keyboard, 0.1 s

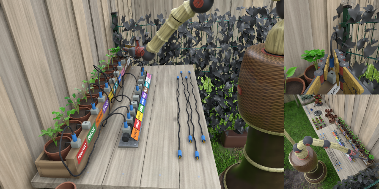R -142 413 1527, -53 6 84, 85 -2 53, 12. Base. Camera 579, -3 45 89, 100 7 0

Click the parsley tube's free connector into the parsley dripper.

> f3 x12
